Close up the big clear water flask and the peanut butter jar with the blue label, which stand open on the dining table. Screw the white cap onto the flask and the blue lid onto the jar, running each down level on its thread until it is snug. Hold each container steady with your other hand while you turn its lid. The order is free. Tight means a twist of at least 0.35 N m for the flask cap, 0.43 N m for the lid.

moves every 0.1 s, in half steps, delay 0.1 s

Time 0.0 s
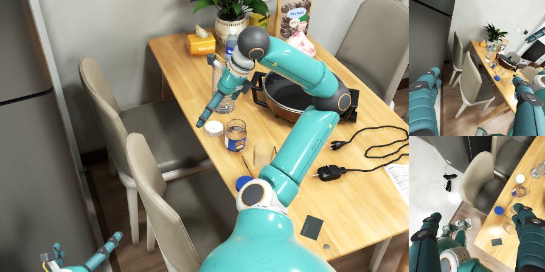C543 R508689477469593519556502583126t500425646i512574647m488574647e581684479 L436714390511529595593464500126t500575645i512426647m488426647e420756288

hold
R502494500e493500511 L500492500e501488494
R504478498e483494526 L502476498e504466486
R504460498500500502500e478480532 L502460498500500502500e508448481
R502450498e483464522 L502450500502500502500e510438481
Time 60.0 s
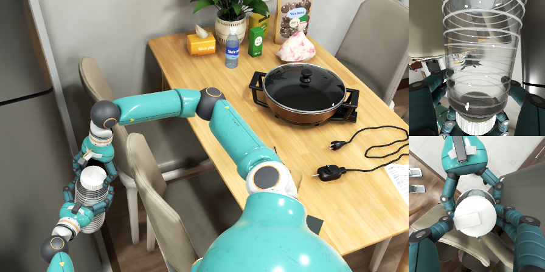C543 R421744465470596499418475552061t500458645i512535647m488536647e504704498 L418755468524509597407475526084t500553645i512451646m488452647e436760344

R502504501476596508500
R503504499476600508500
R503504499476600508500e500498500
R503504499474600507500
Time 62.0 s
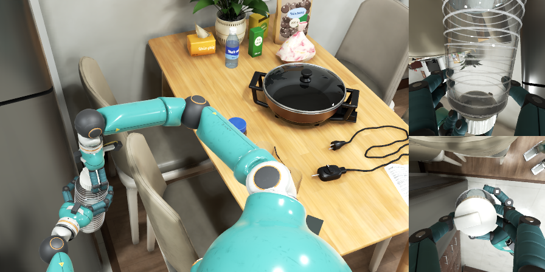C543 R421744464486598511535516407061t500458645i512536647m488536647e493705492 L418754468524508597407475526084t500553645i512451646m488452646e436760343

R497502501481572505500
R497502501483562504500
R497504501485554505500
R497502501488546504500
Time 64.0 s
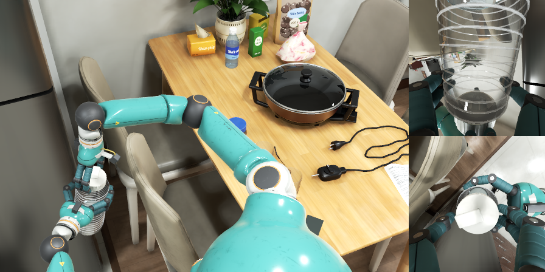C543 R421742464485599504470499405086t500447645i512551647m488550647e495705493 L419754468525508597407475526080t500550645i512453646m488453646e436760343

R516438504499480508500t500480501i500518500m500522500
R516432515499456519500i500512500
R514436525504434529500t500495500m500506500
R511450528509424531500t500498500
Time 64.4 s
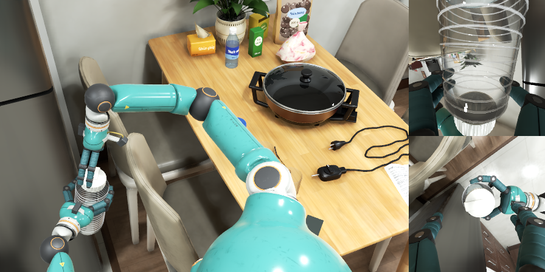C543 R424728467472596497502498400126t500427646i512572647m488572647e503701497 L419754468524508597407475526080t500550645i512453646m488453646e436760343

R507460526514424531500
R504468523517424532500
R505474521521424534500
R505478519526424533500t500501500
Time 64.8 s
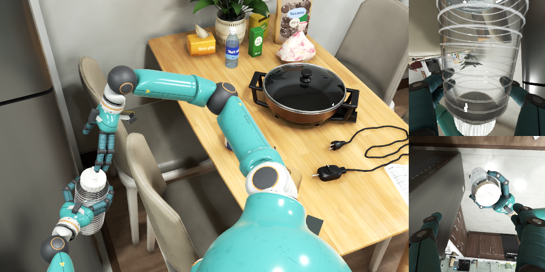C543 R424721472454588486555517418126t500426646i512572647m488572647e515702502 L419754468524508597407475526080t500550645i512453646m488453646e436760343

R504478517528426534500
R505480515529428535500
R509484514531428536500
R514488514532430538500e546508509
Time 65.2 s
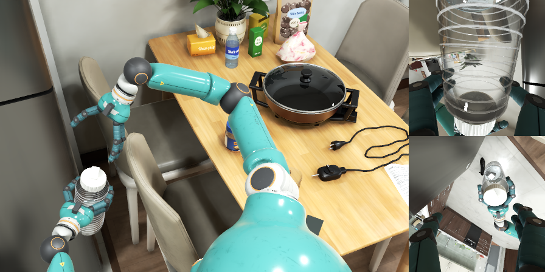C543 R425716476442578475580548465126t500427646i512572647m488572647e524705505 L419754468524508597407475526080t500550645i512453646m488453646e436760343

R517492511534432539500 L500494500
R519500505535436542500 L506472496498500499500
R520506499537436542500 L511448494497502497500
R520510497539438543500 L514438492498504493500
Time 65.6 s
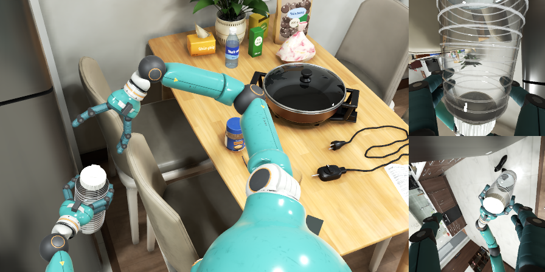C543 R429716477436568465569571513126t500427646i512572647m488572647e532707506 L419751467525509597407476526080t500550645i512453646m488453646e435759343

R519512496540440546500 L513436490499504491500
R519514496541442548500 L514436491497506490500
R517512496541444550500 L512436492497506490500
R519512495542446553500 L512438492497506490500
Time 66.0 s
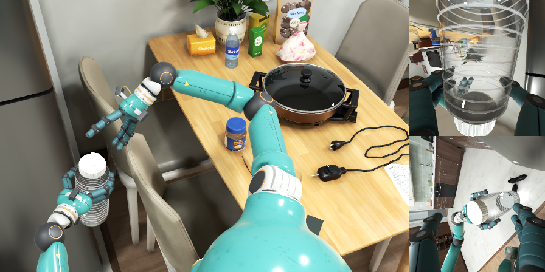C543 R433718476432555452518576562126t500427646i512572647m488572647e541717506 L423735465529509595406484530080t500550645i512453646m488453646e428752340

R519512495544450553500 L512436492497504490500
R519512495546454554500 L514436492497504490500
R522510493547456557500 L512436492495506490500
R524508492547458557500 L512436492497506490500e487468506
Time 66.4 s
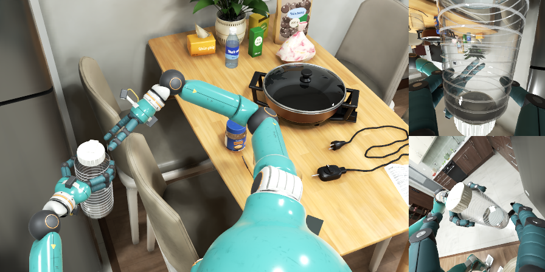C543 R437720475430545445471552580126t500427646i512572647m488572647e543727505 L426723463533509594406492534080t500550645i512453646m488453646e425746340

R525504490545462556500 L512436492497504492500e490470505
R521502489538470547500 L514440492497504492500e489466502
R518502492529480537500 L512442492e487466501
R510502495517488522500 L507466494499502497500
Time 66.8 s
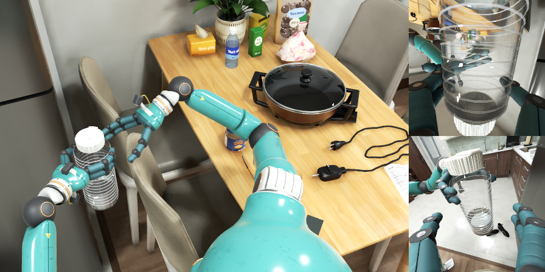C543 R443720473429535439437506577126t500427646i512572647m488572647e545742500 L429708461537508593407499537080t500550645i512453646m488453646e421737341

R505500498507494509500
R500498500503498503500
R500500500
hold
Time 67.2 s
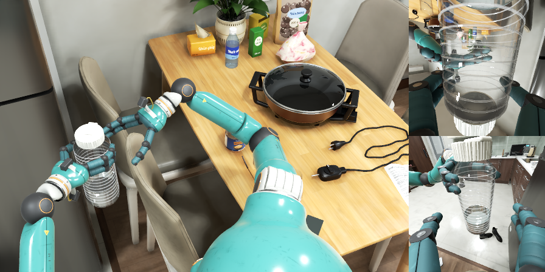C543 R443720472429534439435500576126t500427646i512572647m488572647e545743500 L429707461537509592407499537080t500550645i512453646m488453646e421737341

hold
hold
R484508485t500504500i500495500m500496500
R468516471
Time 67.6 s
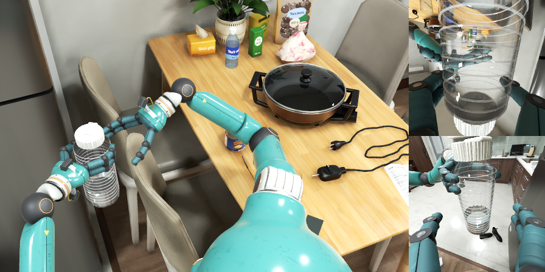C543 R442721471429534439435500576126t500428646i512571647m488571647e544743500 L429707461537509592407499537080t500550645i512453646m488453646e421737341

R462518464t500504500m500496500
R464520467t500503500i500496500m500496500
R464520465t500503500i500496500
R464518465i500496500m500496500
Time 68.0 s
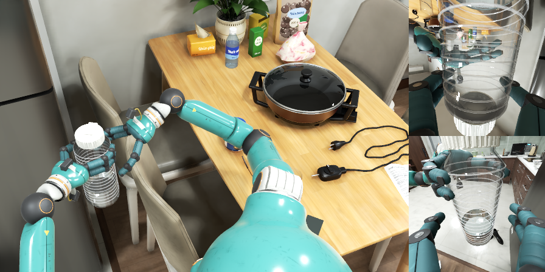C543 R433726463429534438434500575115t500433646i512565647m488565647e538745499 L429707461537509592407499537080t500550645i512453646m488453646e421737341

R470514471501500498500t500503499i500496499m500497499
R476512478i500496499m500497499
R482510485t500503500i500496500m500496500
R487506489t500503500i500494500m500495500
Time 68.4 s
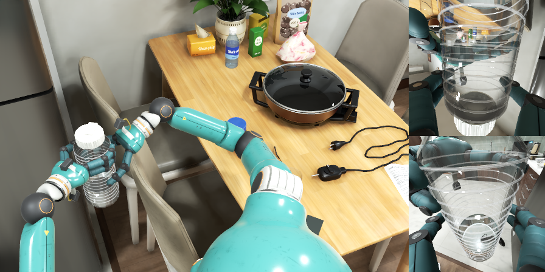C543 R428729458429535438434500575107t500436645i512560646m488561647e533746498 L429707461537509592407499537080t500550645i512453646m488453646e421737341

R492504493t500504500i500494500m500495500
Rt500504500i500495500m500495500
Rt500503500i500494500m500495500
Rt500503500i500494500m500495500
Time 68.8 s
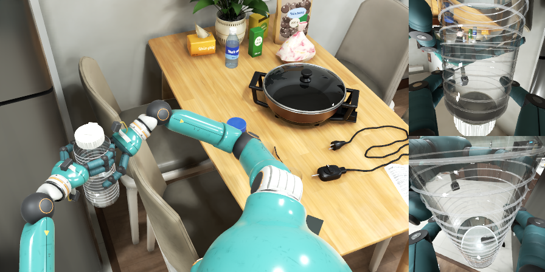C543 R427729457429535438434500575096t500441646i512553646m488555647e532746498 L429707461537509592407499537080t500550645i512453646m488453646e421737341

Rt500503500i500494500m500495500
Rt500504500i500494500m500495500
Rt500504500i500494500m500499500
Rt500505500i500500501
